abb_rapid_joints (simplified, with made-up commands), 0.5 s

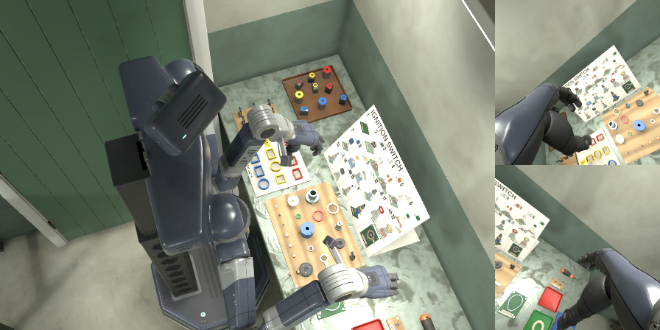R joints 92 80 -47 103 85 -97 5, 381 -446 445, 0 0 -100, 100 0 0, 96, tips 15 -12 123, 21 106 124, 4 106 125, -13 107 122, -28 104 102. L joints -86 73 31 106 -79 -114 -4, 348 -53 458, 0 0 -100, -100 0 0, 53, tips 15 -13 124, 24 -81 125, 6 -81 125, -10 -40 66, -22 -39 60. Torso joints 708. Base. Camera 23 -690 1838, 11 42 -90, 96 -29 -2
T_ROB_R: MoveAbsJ [92.2,80.4,-46.8,103.0,85.1,-97.3,4.8], v10, fine, tool0;
T_ROB_R: g_MoveTo 96.0;
T_ROB_R: Set_thumb [14.9,-12.0,123.1];
T_ROB_R: Set_index [21.1,105.6,124.2];
T_ROB_R: Set_middle [3.9,106.3,125.3];
T_ROB_R: Set_ring [-12.6,106.7,121.6];
T_ROB_R: Set_little [-28.1,104.4,102.2];
T_ROB_L: MoveAbsJ [-85.9,72.8,30.9,106.1,-79.1,-113.5,-3.6], v10, fine, tool0;
T_ROB_L: g_MoveTo 53.0;
T_ROB_L: Set_thumb [15.1,-12.9,124.3];
T_ROB_L: Set_index [23.5,-81.1,125.3];
T_ROB_L: Set_middle [6.0,-80.5,125.0];
T_ROB_L: Set_ring [-10.0,-40.0,66.1];
T_ROB_L: Set_little [-21.5,-38.9,59.8];
Set_torso [707.9];
Set_base [0.0,0.0,0.0];

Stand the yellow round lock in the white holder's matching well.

T_ROB_R: MoveAbsJ [92.2,80.3,-46.9,103.0,85.0,-97.2,4.8], v10, fine, tool0;
T_ROB_L: MoveAbsJ [-81.7,70.3,30.4,105.9,-75.8,-111.8,-3.3], v60, fine, tool0;
T_ROB_L: g_MoveTo 53.1;
T_ROB_L: Set_thumb [15.2,-12.6,124.3];
T_ROB_L: Set_index [23.6,-81.0,125.8];
T_ROB_L: Set_middle [6.8,-80.4,125.1];
T_ROB_L: Set_ring [-10.0,-40.1,66.2];
T_ROB_L: Set_little [-21.3,-38.9,59.9];
Set_base [0.0,-0.1,0.0];
